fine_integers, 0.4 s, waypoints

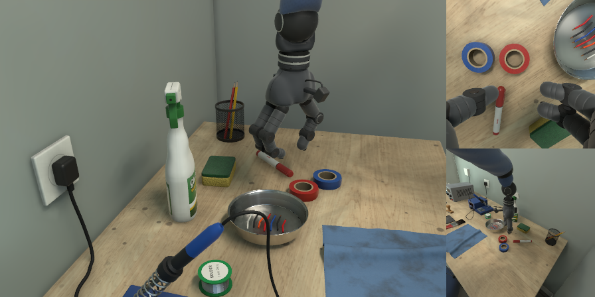R 807 26 99, 3 2 -100, -12 99 1, 54, tips 0 -43 170, 15 34 162, -15 34 162. Camera 173 499 478, 81 -41 -43, -47 -88 -4
80699,2588,9867,-1854,31063,213,5440,0,-4264,16990,1517,3426,16159,-1517,3427,16159

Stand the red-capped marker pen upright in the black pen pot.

85850,-1347,5267,-471,30716,41,4820,0,-3798,16206,1517,3146,15938,-1517,3147,15938
